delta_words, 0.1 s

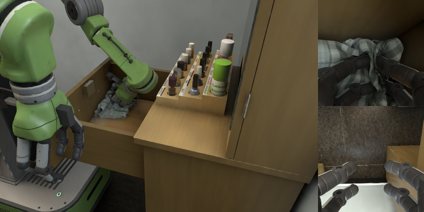R -182 354 321, 0 100 0, 30 0 95, 37, tips 19 -27 147, 18 27 147, -18 26 147, -18 -27 146. L -151 541 838, -42 67 62, 42 -46 78, 2, tips 18 10 145, 18 -7 144, -18 1 138, -18 17 145. Base. Camera 564, 1 57 82, 100 -1 0

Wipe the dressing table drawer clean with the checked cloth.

R away 1 open 1t500500500i500500500m500500500r500500500 L left 11 down 11 away 10 tipaway 1 ccw 1 tipleft 2 close 2t500472482i500537473m500523486r500457474
